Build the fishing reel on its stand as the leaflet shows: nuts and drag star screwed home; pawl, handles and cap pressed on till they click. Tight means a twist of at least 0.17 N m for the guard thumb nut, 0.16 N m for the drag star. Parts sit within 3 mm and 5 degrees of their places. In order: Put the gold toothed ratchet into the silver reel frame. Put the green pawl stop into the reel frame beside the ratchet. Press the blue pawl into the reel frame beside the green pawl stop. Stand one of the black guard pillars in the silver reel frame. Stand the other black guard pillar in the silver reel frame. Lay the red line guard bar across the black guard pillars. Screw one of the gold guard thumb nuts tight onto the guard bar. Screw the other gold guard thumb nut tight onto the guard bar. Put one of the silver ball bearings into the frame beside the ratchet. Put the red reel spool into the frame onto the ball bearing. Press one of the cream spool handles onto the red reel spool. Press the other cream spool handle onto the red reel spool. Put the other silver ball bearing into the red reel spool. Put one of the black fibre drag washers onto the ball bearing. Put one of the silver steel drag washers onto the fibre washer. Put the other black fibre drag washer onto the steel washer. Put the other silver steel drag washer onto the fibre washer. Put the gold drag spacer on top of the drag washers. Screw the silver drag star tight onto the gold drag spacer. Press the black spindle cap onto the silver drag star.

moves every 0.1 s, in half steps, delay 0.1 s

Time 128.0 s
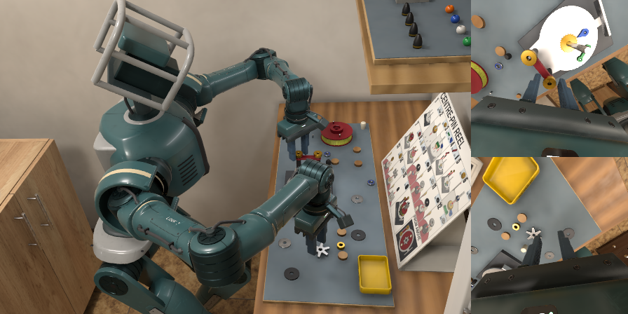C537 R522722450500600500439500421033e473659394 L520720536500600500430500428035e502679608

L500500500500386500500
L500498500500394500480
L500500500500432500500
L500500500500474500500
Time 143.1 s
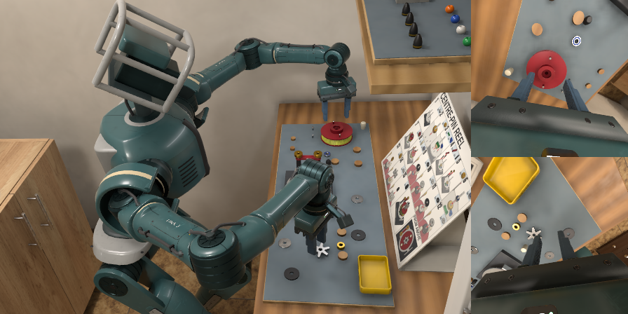C537 R522722450500600500439500421033e473661394 L556724585499600500401499489058e490677621

L501508502
hold
hold
hold
L500516500500502500500
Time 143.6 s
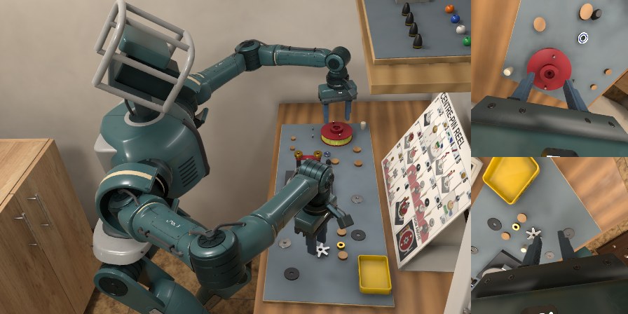C537 R522722450500600500439500421033e473661394 L557726585500600500401500489058e490677621

L501532498500504500500
L499538498
L500534500
L500522500
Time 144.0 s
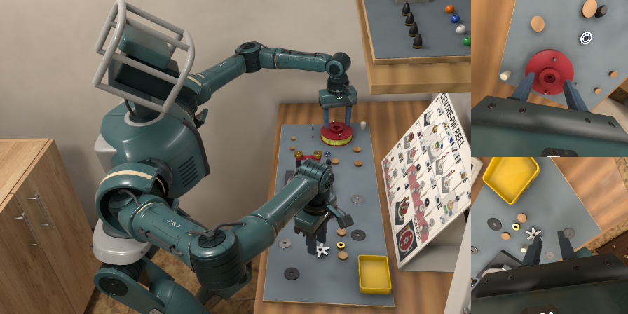C537 R522722450500600500439500421033e473661394 L557732585499600500400499491058e490680621

L500510500500498500475
hold
L500500500
L500500500500502500500
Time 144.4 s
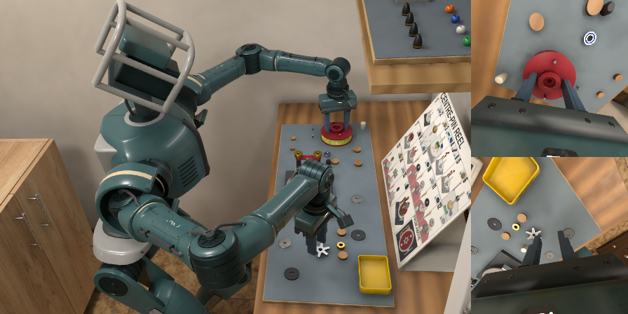C537 R522722450500600500439500421033e473661394 L557734585499600500400499490043e490680621

hold
hold
hold
hold
L500478500
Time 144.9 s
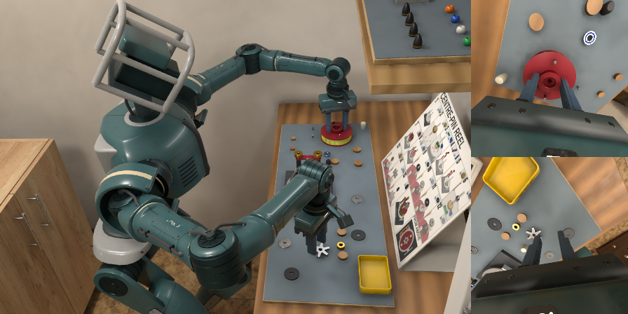C537 R522722450500600500439500421033e473661394 L557734585499600500400499491042e490680621

L500452500e500480500
L499424496e501468498
L497410488500498500500
L487414468500484500500
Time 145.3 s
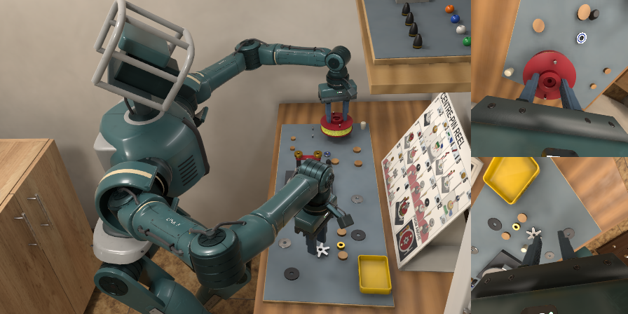C537 R522722450500600500439500421033e473660394 L556722585500600500400500491042e490676621

L476428447500468500500
L467448429500458500500
L461466418500452500500
L460474414499452502500e519484478
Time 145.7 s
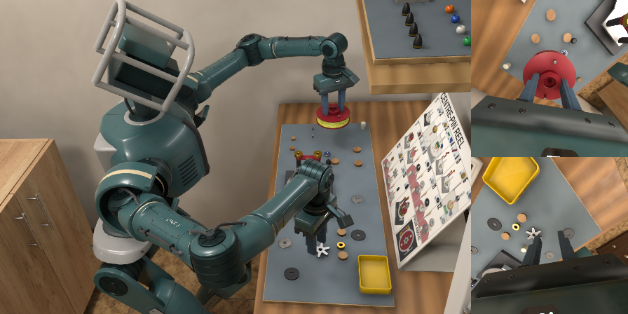C537 R522722450500600500439500421033e473660394 L551708572500600500406500465042e492671619

L460476412499450502500e521480473
L460476412500450500500e524480468
L458476412500450500500e527484463
L458476414499450502500e527482459
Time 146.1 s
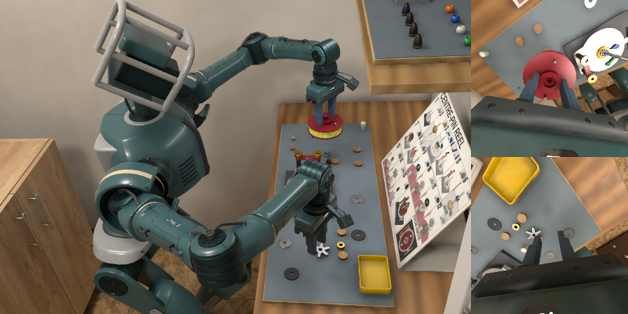C537 R522722450500600500439500421033e473660394 L542703553500600501426501433042e497668613

L460476412499450502500e526476455
L460476412500450500500e527472448
L460476412500450500500e525472445
L460476414500450500500e522470441
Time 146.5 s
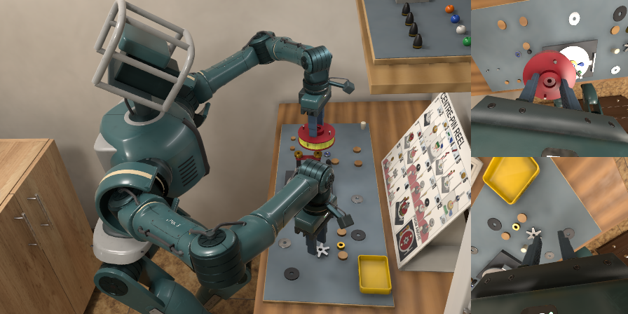C537 R522722450500600500439500421033e473660394 L532698533500600500456500410042e503663603

L462480421501452502500
L473500443498466501500
L487520470498484501500
L495520491500494500500
